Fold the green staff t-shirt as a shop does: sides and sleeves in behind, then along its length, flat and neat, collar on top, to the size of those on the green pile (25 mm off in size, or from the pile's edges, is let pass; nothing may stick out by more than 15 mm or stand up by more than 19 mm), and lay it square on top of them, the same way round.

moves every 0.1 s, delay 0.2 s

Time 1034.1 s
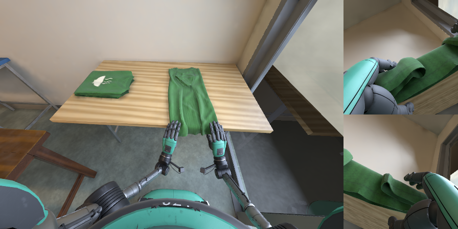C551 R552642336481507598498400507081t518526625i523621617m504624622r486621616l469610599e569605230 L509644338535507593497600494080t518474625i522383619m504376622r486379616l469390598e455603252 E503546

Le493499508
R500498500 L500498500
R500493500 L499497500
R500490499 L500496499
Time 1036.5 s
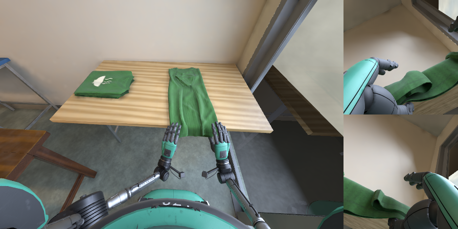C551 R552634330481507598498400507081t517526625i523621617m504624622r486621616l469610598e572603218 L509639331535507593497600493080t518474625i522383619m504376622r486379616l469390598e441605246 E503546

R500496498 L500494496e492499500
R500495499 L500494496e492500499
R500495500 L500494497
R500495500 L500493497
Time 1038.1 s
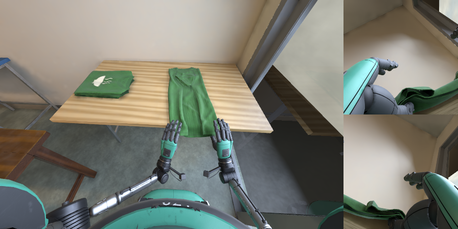C551 R552627329481507598498400507081t517526625i523621617m504624622r486621616l469610598e574602213 L509627327535507593497600493080t518475625i522382619m504376622r486379616l469390598e431604242 E503546

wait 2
R499500499
R499500500 L500499501
R500500501 L500499502
R500501503 L500499503
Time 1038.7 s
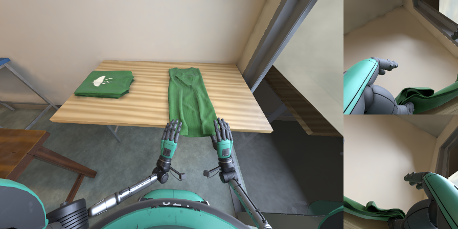C551 R552626329481507598498400507081t517526625i523621617m504624622r486621616l469610598e574602213 L508627327535507593498600493080t518475625i522382619m504376622r486379616l469390598e431604242 E503546

R500501503 L500500504
R500500503 L500500504
R500500503 L501500504
R500500503 L501500503
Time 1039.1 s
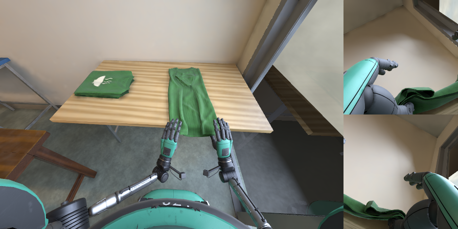C551 R552627330481507598498400507081t517526625i523621617m504624622r486621616l469610598e573602214 L508627328535507593498600493081t518475625i522382619m504376622r486379616l469390598e431604243 E503546

R500500501
hold
hold
hold
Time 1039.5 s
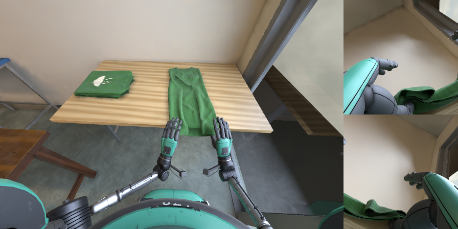C551 R552627331481507598498400507081t517526625i523621617m504624622r486621616l469610598e573602214 L509627329535507593498600493081t518475625i522382619m504376622r486379616l469390598e432604243 E503546

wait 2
Li499514506m500514504r502514505l503508505
Li499513506m500519506r501518507l502513508
Li500517507m499519505r499518506l498515508
Li501518505m499519503r498518504l497516507
Li500518504m500519501r499519503l498513505
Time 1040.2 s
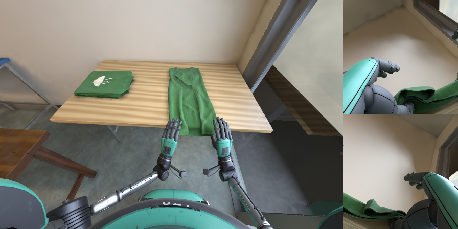C551 R552627331481507598498400507081t517526625i523621617m504624622r486621616l469610598e573602214 L509627329535507593498600493067t518475625i521395625m504391627r487393622l471400605e432604243 E503546

Li500516502m500519500r501518501l501510503
Li500506501m501518499r502518500l500503501
Lm501517498r501515499l500501500
Li500496499m501515497r501512498l500501500
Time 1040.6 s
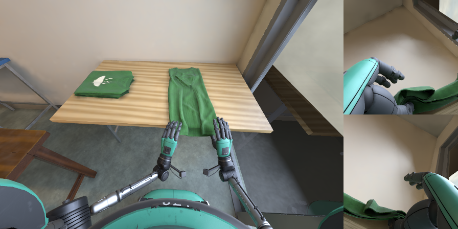C551 R552627331481507598498400507081t517526625i523621617m504624622r486621616l469610598e573602214 L509627329535507593498600493044t518475625i522417629m503415628r486416625l469416611e432604243 E503546

Li500498500r500507497
Lr500504497l501503500
Li500497500l501503500
Ri499493504m500491502r501493503l502496503 Li500499500l501504500
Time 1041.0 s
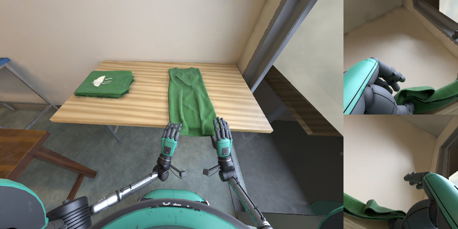C551 R552627331481507598498400507081t517526625i523621617m504624622r486621616l469610598e573602214 L509627329535507593498600493035t518475625i522417629m504432625r487431622l469417611e432604243 E503546

Ri498483507m500482505r501485506l502490506 Ll501504500
Ri499483507m500481505r500482506l500486508 Ll501504500
Ri501482506m499481503r498482505l496484508 Ll501504499
Ri501483504m500481502r499482503l497484506 Ll501504499
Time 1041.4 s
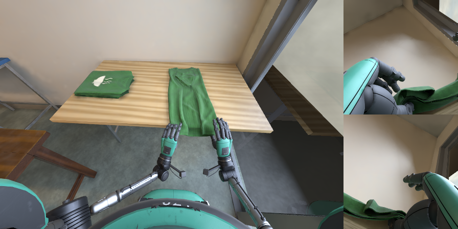C551 R552627331481507598498400507068t517526625i521608623m504611625r487611621l471604603e573602214 L509627329535507593498600493036t518475625i522416629m504432625r487432621l470422611e432604243 E503546

Rm500481500r500482502l500487504 Ll501504499
Ri500494501m501482499r501482501 Ll502505499
Ri500497500m500483498r501482499l502493501
Rm500485498r501485498l502494500
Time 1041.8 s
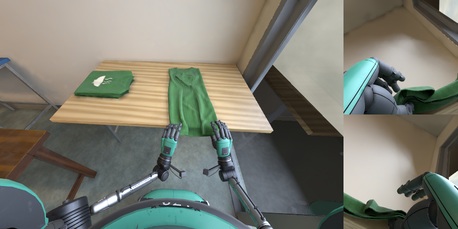C551 R552627331481507598498400507046t517526625i522587629m503587628r486588625l468585610e573602214 L509627329535507593498600493036t518475625i522415629m504432625r487432621l471427610e432604243 E503546

Ri500497500m500488499r501490497l501495500
Ri499494500r501494498l501495500
Ri499493500l501495499
Rl501495499
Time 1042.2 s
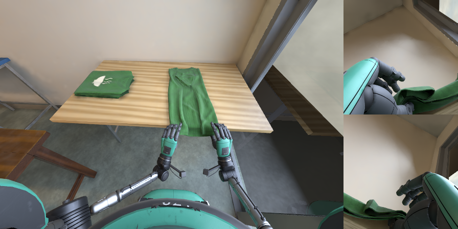C551 R552627331481507598498400507035t517526625i522584629m504569626r487570622l470578611e573602214 L509627329535507593498600493036t518475625i522415629m504432625r487432621l473430609e432604243 E503546

Rt498502500i500516498m500497500r500497500l502504499 Lt497498499i499483496m500502500r500502500l500502500
Rt498505500i500517497m500494500r500494500l501501499 Lt497496500i499485496m500504500r500504500l500505500
Ri500515497l501495499
Rt499505500m500494500r500494500l500496500 Lt499497500m500504500r500504500l500505500
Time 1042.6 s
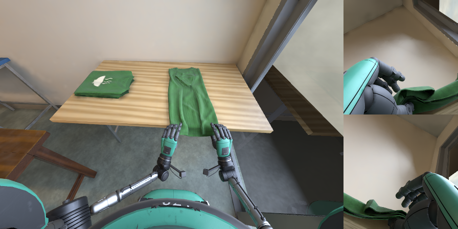C551 R552627331481507598498400507034t517527625i521586628m504566626r488566622l472576610e573602214 L509627329535507593498600493038t517474624i521409628m504433625r487433621l473431609e432604243 E503546

Rt499505500i500499499m500494500r500494500l500495500 Lt500496500m500504500r500504500l500505500
Rt499505500m500494500r500494500l500495500 Lt500496500i500496498m500504500r500504500l500505500
Rt500505500i500497500m500494500r500494500 Li500491498m500504500r500504500l500505500
Rt500505500i500496500m500494500r500494500l500495500 Lt500496500m500504500r500504500l500505500
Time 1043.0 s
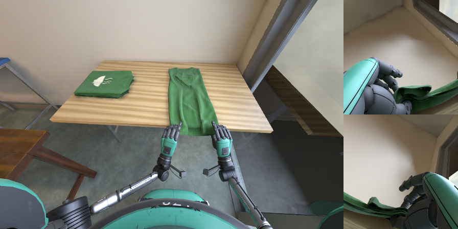C551 R552627331481507598498400507028t515533625i521594626m504558626r488559622l473570609e573602214 L509627329535507593498600493033t515469624i521405627m504438625r487438621l473438609e432604243 E503546

Rt500505500i500496500m500494500r500494500l500495500 Lt500496500m500504500r500504500l500505500
Rt500505499m500493499r500494499l500495500 Lt499496500m500505500r500504500l500505500
Rt500506500i500496500r500494499l500495500 Lt499496500m500505500r500505500l500505500
Rt500508499i500496500l500495500 Lt500496500m500505500r500505500l500505500
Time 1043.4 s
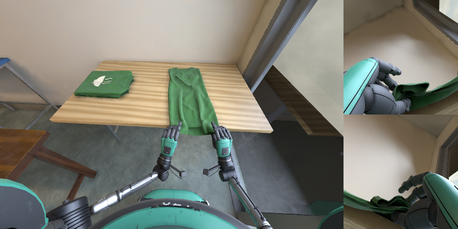C551 R552627331481507598498400507018t515538625i521589626m504552627r488551622l472563609e573602214 L509627329535507593498600493029t516465625i521398626m504443625r487443621l472444609e432604243 E503546

Ri500496500r500498500l500495500 Lt500495500m500505500r500505500l500505500
Rt500503499i500496500m501496498l500495500 Lt500495500m500505500r500505500
Ri500495500l500495500 Lt500493499m500506499r500505500
Ri500495500l500495500 Lt500492499
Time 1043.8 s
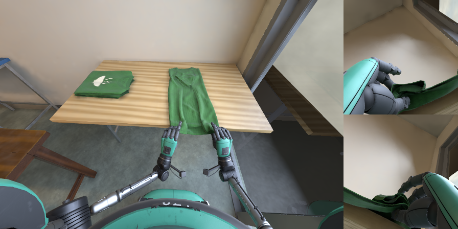C551 R552627331481507598498400507013t516540626i521585626m503552627r488547621l472557609e573602214 L509627329535507593498600493024t515462625i521398625m504448626r487449621l472450609e432604243 E503546

Ri500495500l500495500 Lt500494499m500503499r500497501l499497500
Ri500495500l501495500 Lt501486495i500504502m500506497r501477500l499479500
Ri500495500 Lt502476489i500511503m501510495l500477500
Ri500495500 Lt503470485i500515503m501512494
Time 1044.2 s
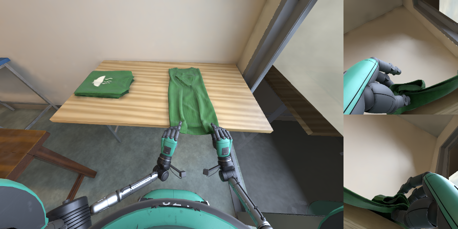C551 R552627331481507598498400507011t516539626i521579626m504551627r488547621l472551609e573602214 L509627329535507593498600493023t515460626i521398625m504448627r487450622l472450609e432604243 E503546

Ri500494500 Lm501512493r500495500
Ri500494500 Lt498485492
Ri500494500 Lt497494496i500502500m501507496
Ri500494500 Lt497497498i500502500
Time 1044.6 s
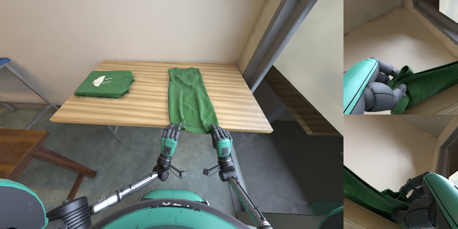C551 R552627331481507598498400507007t516539626i521572626m504551627r488547621l473548609e573602214 L509627329535507593498600493000t521436615i521412628m504453624r488430622l472428609e432604243 E503546

Ri500494500
Ri500494500
Ri500494500
Ri500494500
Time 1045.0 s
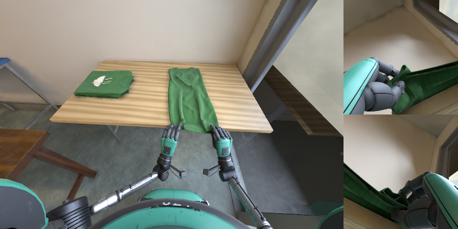C551 R552627331481507598498400507004t516539626i521565626m504551627r488547621l473548609e573602214 L509627329535507593498600493000t521436615i521414628m504454624r487430622l472428609e432604243 E503546

Ri500493499
Ri500493499
Ri500493499
hold
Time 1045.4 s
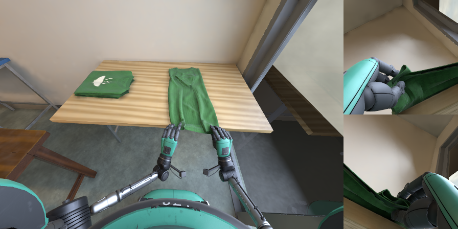C551 R552627331481507598498400507002t516538626i521559626m504551627r488547621l473548609e573602214 L509627329535507593498600493000t521436615i521414628m504454624r487430622l472428609e432604243 E503546

Ri500493499
Ri500493499
Ri499493499
Ri499492498
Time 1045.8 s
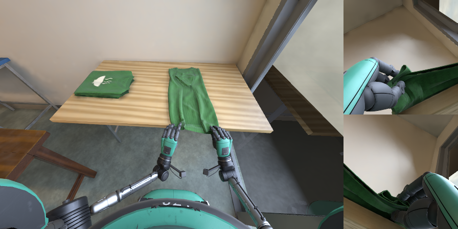C551 R552627331481507598498400507001t515537626i522555626m504551627r488547622l473548609e573602214 L509627329535507593498600493000t521436615i521414628m504454624r487430622l472428609e432604243 E503546

Rt500513496i499494498m500495498
Rt502524491i499489495m501492496
Rt503534485i498484493m501489494
Rt503536484i498482492
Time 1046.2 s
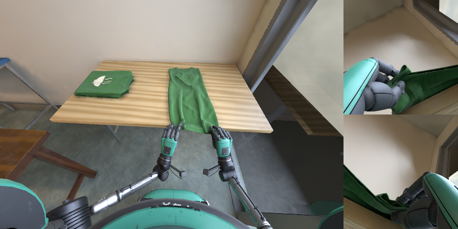C551 R552627331481507598498400507001t515536626i522553626m503551627r488547622l473548609e573602214 L509627329535507593498600493000t521436615i521414628m504454624r487430622l472428609e432604243 E503546

Ri498482492
hold
hold
hold
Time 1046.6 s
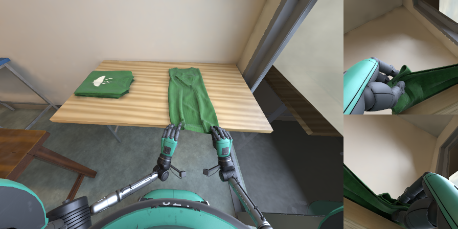C551 R552627331481507598498400507000t514538626i520554626m502551627r488547622l473548609e573602214 L509627329535507593498600493000t521436615i521414628m504454624r487430622l472428609e432604243 E503546

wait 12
Lt496500500i500502500m501503498
Lt495514505i500509500m500494500r500501500l500501500
Lt494531508i500516498m500487500r500502500l500502500
Lt493535509i500515498m500482502r500503500
Lt493535507i500511497m500482502
Lt496522502m500487501
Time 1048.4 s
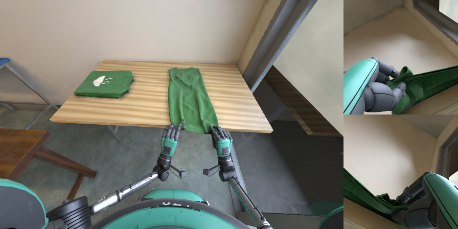C551 R552627331481507598498400507000t515538626i521554626m501551627r488547622l473548609e573602214 L509627329535507593498600493000t520452620i521426628m504446623r487431622l472429609e432604243 E503546

Lt499506500m500495500
Lt500498500m500500501
Lt501495500m500502500
hold
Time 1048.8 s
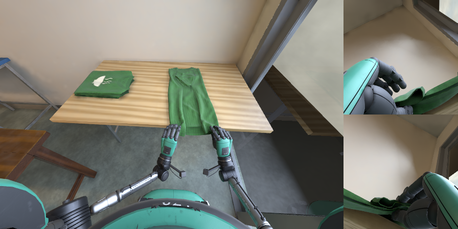C551 R552627331481507598498400507000t515538626i521554626m501551627r488547622l473548609e573602214 L509627329535507593498600493030t514477624i521433625m504431625r487433622l472430609e432604243 E503546

hold
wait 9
L500500501t500496500i500504500m500505500r500506500l500505500
L500500502
L500500503t500496500i500505500m500505500r500506500l501506500
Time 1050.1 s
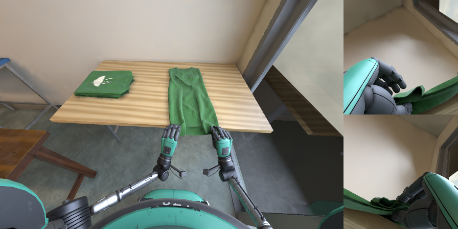C551 R552627331481507598498400507000t515538626i521554626m501551627r488547622l473548609e573602214 L509627329535507593498600493024t515473624i521434625m504434625r487434622l472431609e432604243 E503546

L500500503t500496500i500505500m500505500r500506500l501506500
Lt500496500i501505500m500505500r500506500l500506500
Lt500496500i500505500m500505500r500506500l500505500
Lt500496500i500505500m500505500r500506500l500506500
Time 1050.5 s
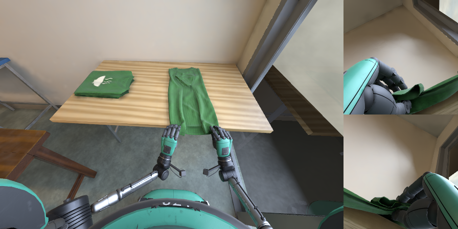C551 R552627331481507598498400507000t515538626i521554626m501551627r488547622l473548609e573602214 L509627330535507593498600493012t515468624i521441625m504441625r487442622l473439609e432604244 E503546

Lt500496500i500505500m500505500r500506500l500506500
Lt500495500i500505500m500505500r500506499l500506500
Lt500495500i500506500m500505500r500505499l500506500
Lt500494500i500506499m500505500l500505500
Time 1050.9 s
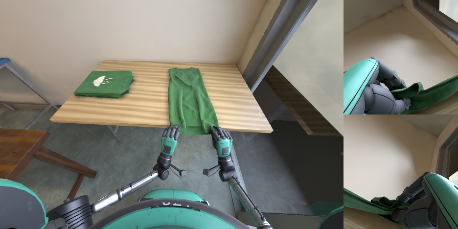C551 R552627331481507598498400507000t515538626i521554626m501551627r488547622l473548609e573602214 L509627330535507593498600493003t515464625i521446626m504447626r487450622l472446610e432604244 E503546

Lt500492499i500507498m500506499
Lt500488496i499508497m500504498
Lt503471488i498517493m501508495
Lt505457477i497525488m501512493
Lt506454473i497527486m501514492
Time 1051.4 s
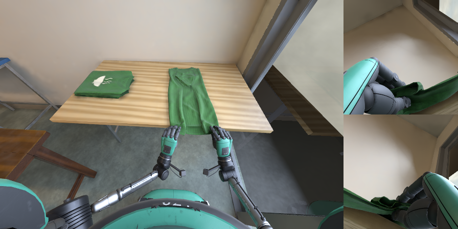C551 R552627331481507598498400507000t515538626i521554626m501551627r488547622l473548609e573602214 L509627330535507593498600493000t515463625i521447626m504449626r487453621l472451610e432604244 E503546

hold
Lt507456474
hold
hold
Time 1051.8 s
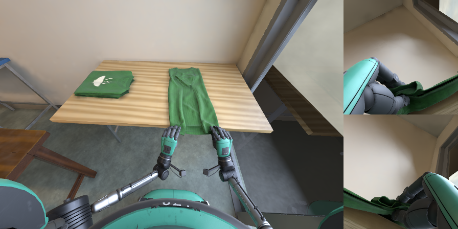C551 R552627331481507598498400507000t515538626i521554626m501551627r488547622l473548609e573602214 L509627330535507593498600493000t515461625i522448626m506449626r487453621l472451610e432604244 E503546

hold
R500497500499500500500 L500497500499500501500
R500494500497500500500 L500494500498500501500
R500492500496500499500 L500492499497499501500
R500491500496500499500 L500491499496499501500
R500490500495500499500 L500490499495499502500
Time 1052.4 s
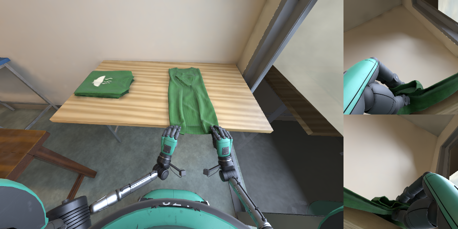C551 R552625331481510598498400509000t515539626i521554626m502551627r488547622l473548609e574602212 L509626331535509593497600491000t515461625i522448626m506449626r487453621l472451610e430604242 E503546

R500489501494500499500 L500490500495500502500
R500488500494500499500 L501489499494500502500
R500488500494500499500 L500487499494499502500
R499487500493500498500 L500487499493499502500
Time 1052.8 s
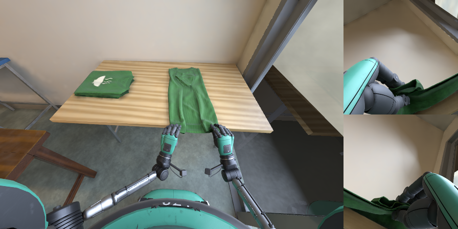C551 R552622331481517597497402517000t515539626i521554626m502551627r488547621l473548609e576600207 L509622330534517593494599485000t515461625i522448626m506449626r487453621l472451610e427603238 E503546

R499487500492500498500 L500486499493500501500m499514492
R500486501492500499500 L500486500493500502500e493498491
R500486501493501499500 L500486500493500502500
R500486501493501499500 L500486501493500502500
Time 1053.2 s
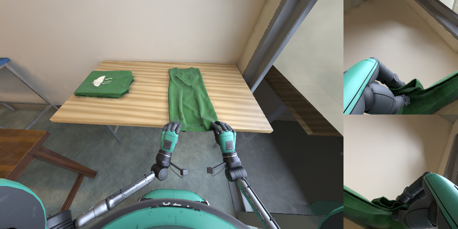C551 R552617331481528594494404527000t515539626i521554626m502551627r488547621l473548609e578597203 L509617330533527591492596475000t515461625i522448626m505449626r487453621l472451610e424603234 E503546

R500486500492500499500 L501487500492500502500
R500487500492500499500 L500486501492499502500
R500487501492501499500 L500486501492500502500
R500488501493501499500 L500487501493500502500
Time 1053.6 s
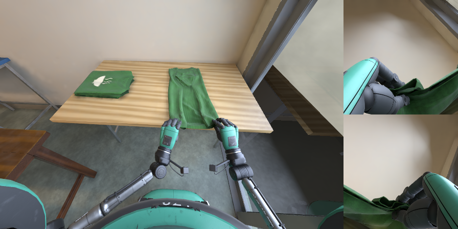C551 R552612331482538591493408538000t515539626i521554626m502551627r488547621l473548609e579596199 L509612330532537587489593464000t515461625i522448626m504449626r487453621l472451610e424602228 E503546

R499488501493500499500 L500488500493500502500
R499489501493500499500 L500489501493499502500e516501482
R500489501494501499500 L500489501493500502500e516501485
R500490500494501499500 L500490501494500501500e513500489
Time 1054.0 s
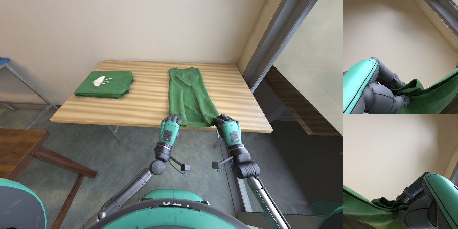C551 R552607332483548586492412547000t515539626i521554626m502550626r488547621l473548609e579595197 L509607330530547583486588455000t515461625i522448626m504449626r487453621l472451610e430603220 E503546

R500491500495501500500 L499491501495500501500e511500492
R500492501495500500500 L499492501496500501500e504500499
R500495501496500500500 L500493501496500502500e497501505
R500496500 L500496501
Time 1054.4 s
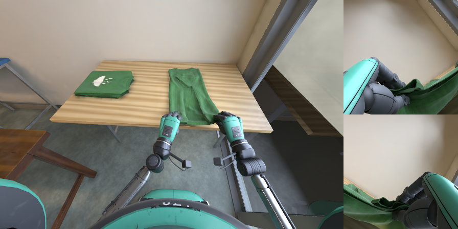C551 R552604332485555582492416554000t515539626i521554626m502550626r488547621l473548609e577595197 L508604331530554579485584448000t515461625i522448626m504449626r487453621l472451610e434603217 E503546

hold
hold
hold
hold
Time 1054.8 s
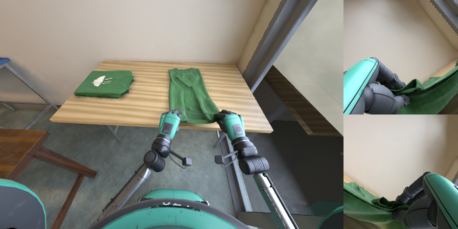C551 R552603332485557581492418556000t515539626i521554626m502550626r488547621l473548609e577595196 L508603331529557577483582445000t515461625i522448626m504449626r487453621l472451610e433603218 E503546

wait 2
R500499500499500500500 L500499500502503499500
L499499500504505498500
L498499501506506498500
R500499500 L499500500505507498500
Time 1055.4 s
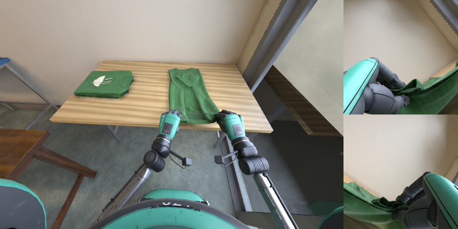C551 R552603332485557580492418557000t515539626i521554626m502550626r488547621l473548609e577595197 L508602331531555577483583447000t515461625i522448626m504449626r487453621l472451610e432603218 E503546

R500498500499500499500 L499500500504508498500
L499500501503507498500e478498514
R499498501499500500500 L499500501503507499500
R500498501499500500500 L499499501502507499500
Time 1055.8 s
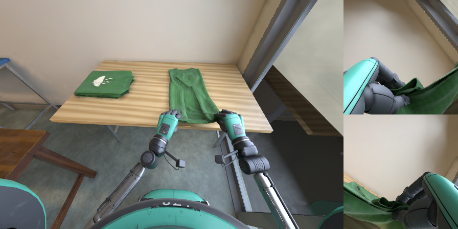C551 R552602332485558580492419558000t515539626i521554626m502550626r488547621l473548609e577595197 L508602331540549577480587455000t515461625i522448626m504449626r487453621l472451610e427602221 E503546

L498498501501508499500
R500499500499500500500 L498498501500508500500
R500499500499500500500 L499498500500508500500
R500498500499500500500 L499498500500508500500
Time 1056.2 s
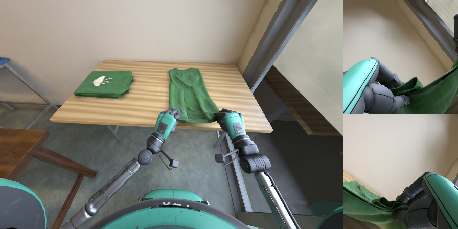C551 R552602332485559579491419559000t515539626i521554626m502550626r488547621l473548609e577595197 L508602331549547574477588459000t515461625i522448626m504449626r487453621l472451610e417600228 E503546

L499498501500508500500
R500498500499500500500 L499499501499508500500
L499499501499508501500
R500498500499500499500 L498498501499508501500
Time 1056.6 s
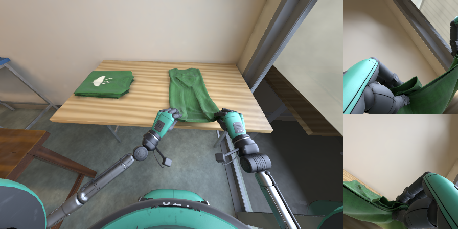C551 R552602332485560579492420560000t515539626i521554626m502550626r488547621l473548609e577596197 L508601331557547568472588462000t515461625i522448626m504449626r487453621l472451610e408596237 E503546

L499498501499509501500
R500498500499500500500 L499498502498508501500
L499499502498505501500
hold
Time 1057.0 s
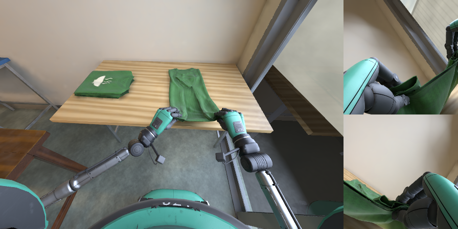C551 R552601332485561578491421560000t515539626i521554626m502550626r488547621l473548609e577596197 L508601331564549560467587465000t515461625i522448626m504449626r487453621l472451610e401589246 E503546

hold
L500499499
hold
hold
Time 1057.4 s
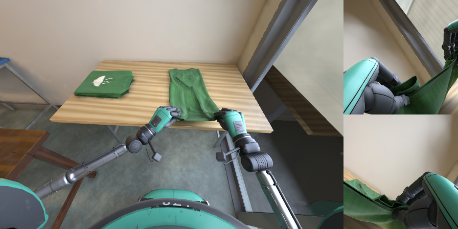C551 R552601332485562577491421561000t515539626i521554626m502550626r488547621l473548609e577596197 L508601331565550557465587464000t515461625i522448626m504449626r487453621l472451610e400588247 E503546

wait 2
R500496500498500500500 L502497500498500503500
R500493501496500500500 L505492500495501505500e539532459
R500490501495501499500 L503491499493502506500e562541444
R500489501495501499500 L497493500492500507500e562531454
